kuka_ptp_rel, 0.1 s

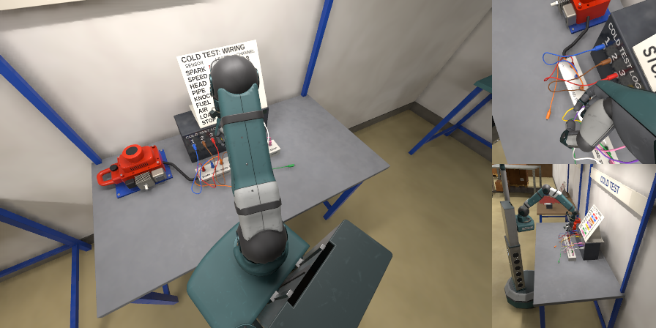R joints 31 39 92 65 -39, 430 -237 210, -77 3 -64, 63 20 -75, 12, tips 18 28 106, 17 66 107, 7 43 74. Torso joints 747. Base. Head -46 54. Camera -8 120 849, 42 -42 -81, -71 -70 0

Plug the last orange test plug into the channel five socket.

PTP_REL {A1 -0.70, A2 0.52, A3 0.12, A4 1.32, A5 -6.11}
GRIP(11.7)
